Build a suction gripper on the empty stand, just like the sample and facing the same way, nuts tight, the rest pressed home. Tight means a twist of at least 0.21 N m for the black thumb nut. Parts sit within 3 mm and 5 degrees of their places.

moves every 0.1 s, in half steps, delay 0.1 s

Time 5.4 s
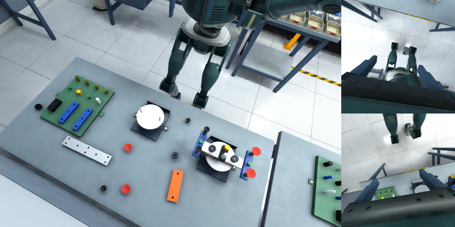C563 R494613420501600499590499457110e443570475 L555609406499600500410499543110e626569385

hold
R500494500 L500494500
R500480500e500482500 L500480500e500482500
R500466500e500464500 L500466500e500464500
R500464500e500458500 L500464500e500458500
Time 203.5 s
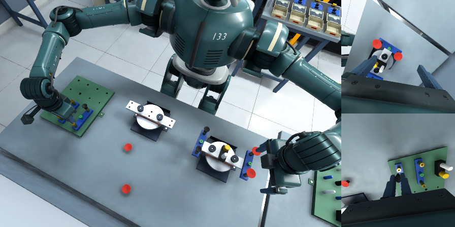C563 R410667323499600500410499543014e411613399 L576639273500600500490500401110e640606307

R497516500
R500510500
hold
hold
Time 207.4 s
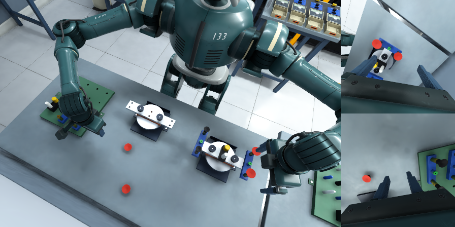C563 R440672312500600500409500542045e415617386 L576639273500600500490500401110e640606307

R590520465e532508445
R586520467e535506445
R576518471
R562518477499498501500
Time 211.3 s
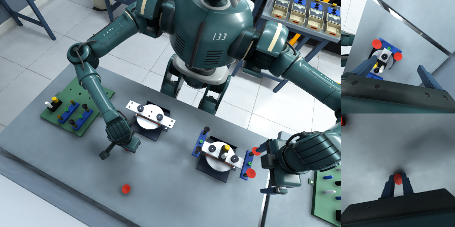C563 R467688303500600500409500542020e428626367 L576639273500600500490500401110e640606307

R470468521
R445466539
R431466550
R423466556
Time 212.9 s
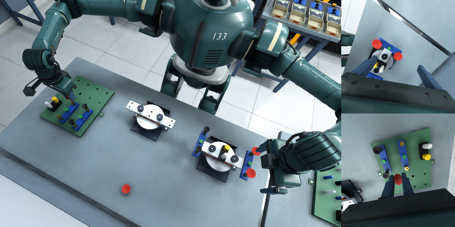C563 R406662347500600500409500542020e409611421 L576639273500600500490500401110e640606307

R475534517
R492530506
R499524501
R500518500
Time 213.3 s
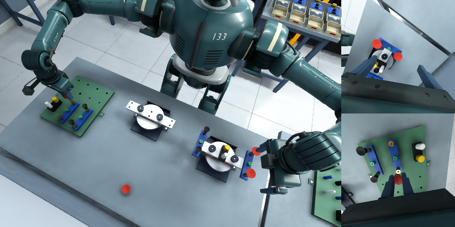C563 R401668350500600500409500542020e409612425 L576639273500600500490500401110e640606307

hold
hold
hold
R500500500500500500495
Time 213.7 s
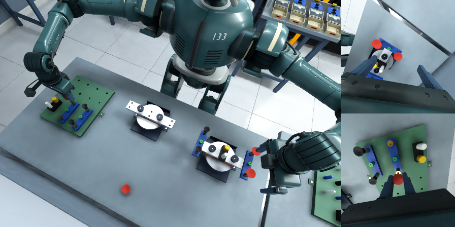C563 R401670350500600500409500542026e409612425 L576639273500600500490500401110e640606307

hold
hold
hold
hold
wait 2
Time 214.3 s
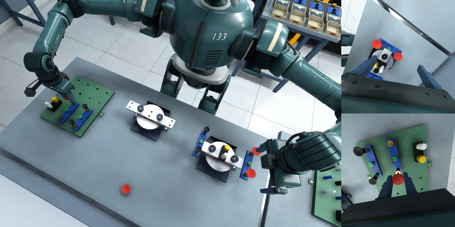C563 R401670350500600500409500542029e409612425 L576639273500600500490500401110e640606307

R500502500
R500508500499500499500
R500512500
R500510500
R500510500
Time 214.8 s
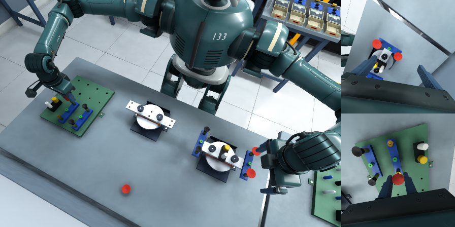C563 R401672350500600500409501542030e409613425 L576639273500600500490500401110e640606307

R500510500
R500510500
R500512500
R500512500
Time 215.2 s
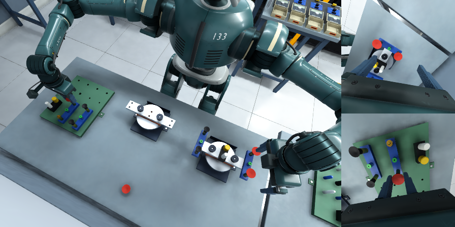C563 R401674350500600500409500542030e409613425 L576639273500600500490500401110e640606307

R500510500
R501512499
R501518499
R500520500
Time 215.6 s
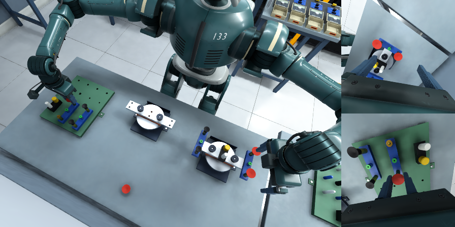C563 R401674350500600500409500542030e409613425 L576639273500600500490500401110e640606307

hold
hold
R501510499
R501502499500500497511
R501500499
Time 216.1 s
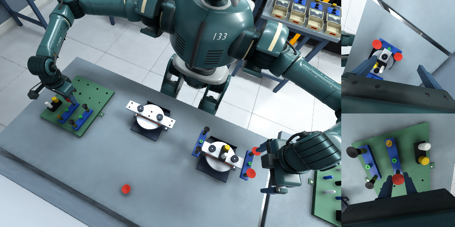C563 R401675350500600500409500542031e409613425 L576639273500600500490500401110e640606307

hold
hold
hold
hold
R500480500
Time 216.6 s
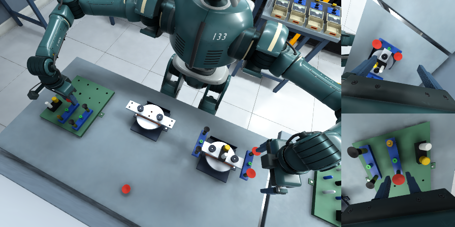C563 R401675350501600500409501542041e409613425 L576639273500600500490500401110e640606307

R506462494
R525460469497500503500
R546472442496500504504
R559488426494500503500
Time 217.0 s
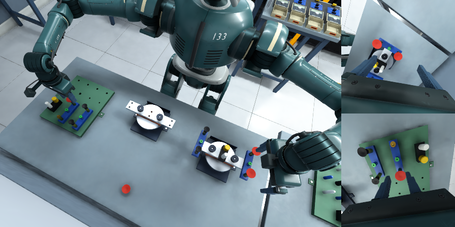C563 R405668345500600498409501542041e409613420 L576639273500600500490500401110e640606307

R564502420494500503500
R566508419494500503500
R566510419494500503500
R567510417494500503500e514502424
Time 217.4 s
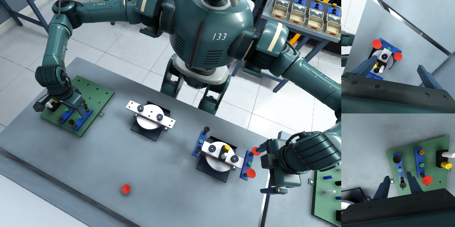C563 R417668330498600495409500542045e409614408 L576639273500600500490500401110e640606307

R567508417494498503500
R566506419493500504500
R566508419493500504500
R566510419493500501500
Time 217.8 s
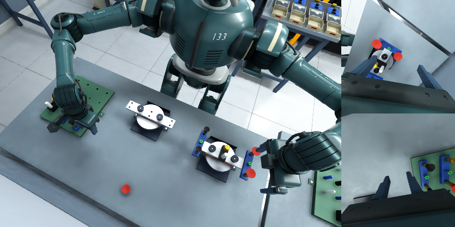C563 R432669312495599491409500542045e413615390 L576639273500600500490500401110e640606307

R566510419493500501500
R567508420493500504500
R567508420493498504500
R566508419492498503500
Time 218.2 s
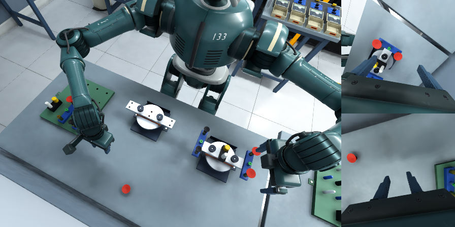C563 R447671294493599486409500542045e423617372 L576639273500600500490500401110e640606307

R566508419493500501500
R566508419494500503500
R563510422493500504500
R553518432
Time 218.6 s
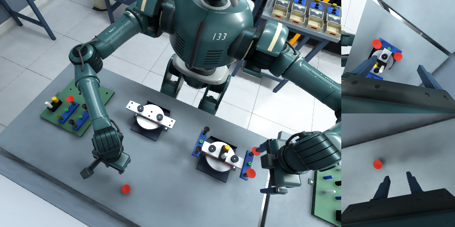C563 R462673276492598482409500542045e438618356 L576639273500600500490500401110e640606307

R541526445494500503500
R521528464
R506528480
R497524492
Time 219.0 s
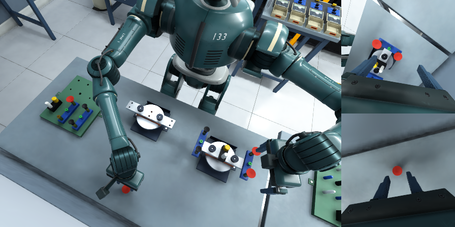C563 R471678264490597479409499542045e452620347 L576639273500600500490500401110e640606307

R499518496
R499508499
hold
hold
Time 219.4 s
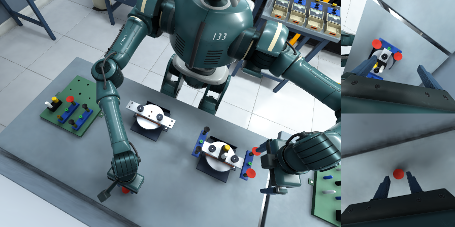C563 R471682263490597479409499542045e454622346 L576639273500600500490500401110e640606307

hold
hold
R499504499
R499508499
R499510499
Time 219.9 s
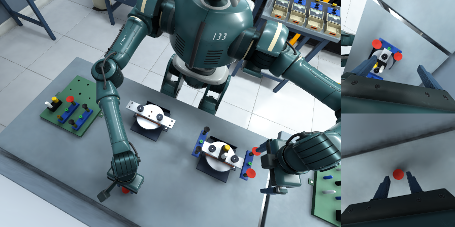C563 R470682263490597478409499542045e454622347 L576639273500600500490500401110e640606307

R497510497
R497512497499498499500
R500512497
R499512499
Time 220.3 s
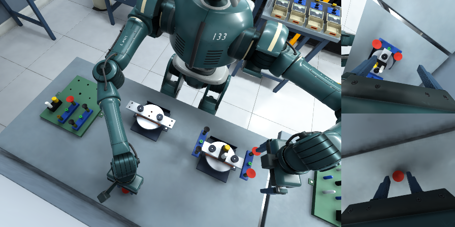C563 R470685262490597478409500541045e455623346 L576639273500600500490500401110e640606307

R497510497
R497510497
R500510497
R500510497
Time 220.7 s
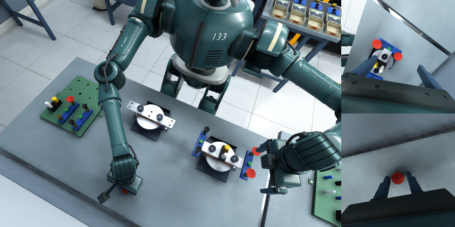C563 R469687262490597478409500541045e455624346 L576639273500600500490500401110e640606307

hold
R500502500
R500500500500500500475
hold
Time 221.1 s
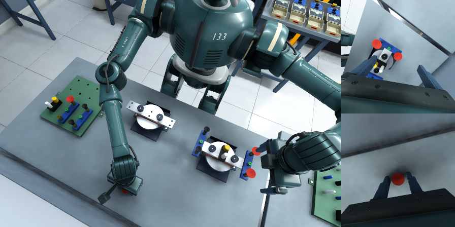C563 R469688261490597478409500541042e456625346 L576639273500600500490500401110e640606307

hold
hold
hold
hold
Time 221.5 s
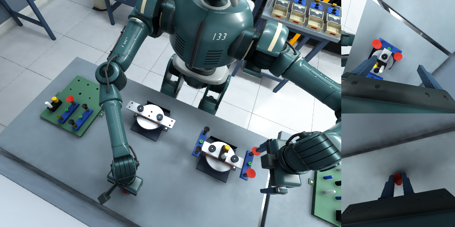C563 R469688261490597478409500541021e456625346 L576639273500600500490500401110e640606307

hold
hold
R499488504
R493476513
R469470531
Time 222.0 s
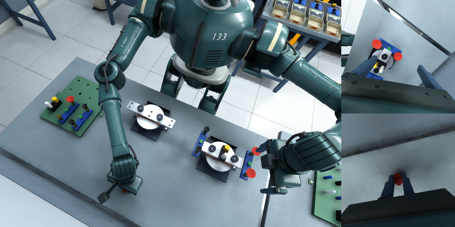C563 R469686262490597478409500541021e456624346 L576639273500600500490500401110e640606307

R444472551
R427474566
R420476570
R419476571
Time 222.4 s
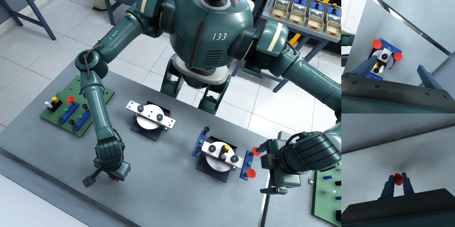C563 R457680274490597477409500541021e439622355 L576639273500600500490500401110e640606307

R419476571
R419476571500502500500
R419478571
R419478571
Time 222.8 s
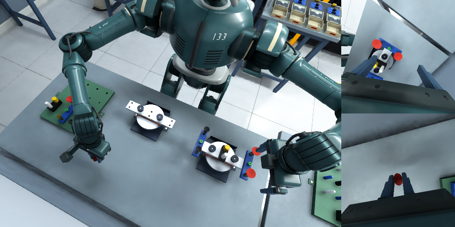C563 R436675291490597477409500542021e420619376 L576639273500600500490500401110e640606307

R419476571
R419476571
R419478571
R419478571e476480572
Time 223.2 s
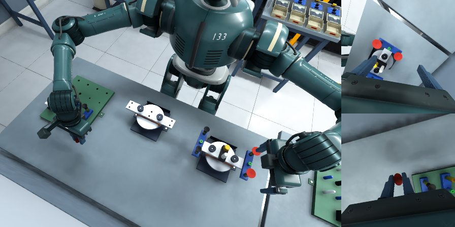C563 R421670305490597477409500542021e413617390 L576639273500600500490500401110e640606307

R420478570501502499500
R420476570
R421480568
R430490563
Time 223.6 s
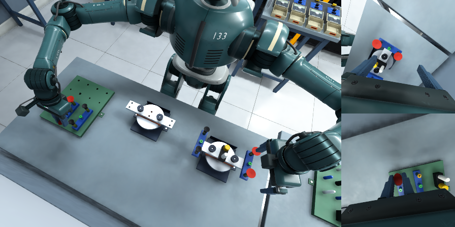C563 R401664323490597477409501542021e409613411 L576639273500600500490500401110e640605307

R441504551
R463518531
R485526513
R497524503
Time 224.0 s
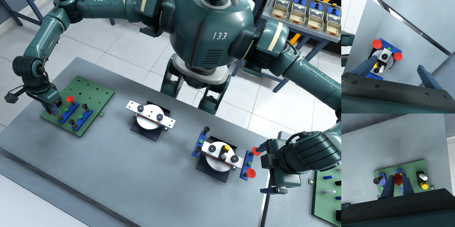C563 R392667330490597477409501542021e409613417 L576639273500600500490500401110e640605307

R500518500
R500512500
hold
hold
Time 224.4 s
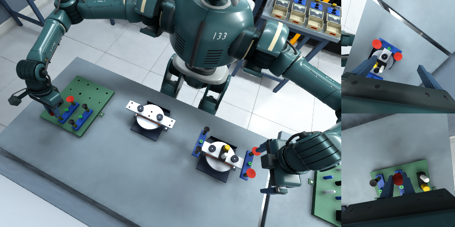C563 R392670330490597477410500543024e409614417 L576639273500600500490500401110e640605307

hold
hold
hold
hold
hold
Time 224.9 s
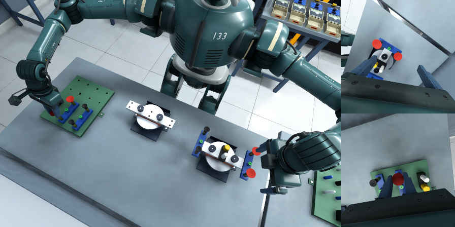C563 R392670330490597478410500543029e409614417 L576639273500600500490500401110e640605307

R500502500
R501506499
R503508500
R501510499
R500510500
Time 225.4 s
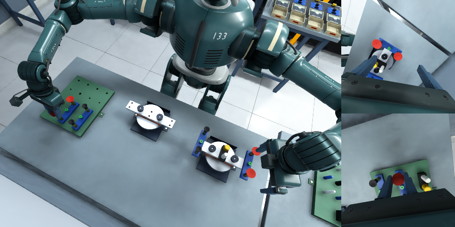C563 R392671330490597478410500543030e409614417 L576639273500600500490500401110e640605307

R500510500
R500510500
R500514500
R500518500501500499500
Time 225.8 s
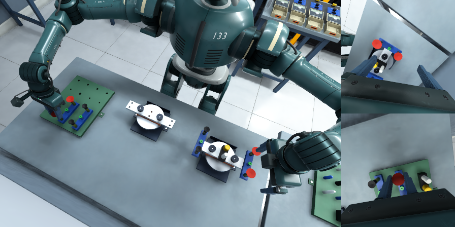C563 R392673330489597477410500543030e409615417 L576639273500600500490500401110e640605307

R500514500
R501512499
R501518499
R501520499
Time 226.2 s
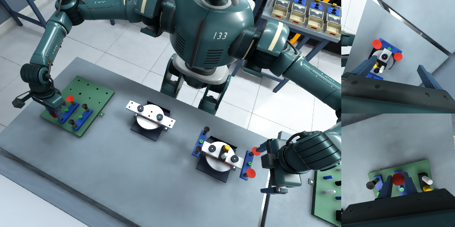C563 R392674330489597477410500543031e409615417 L576639273500600500490500401110e640605307

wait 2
R501508499
R501502499501498499511
R501500499
hold
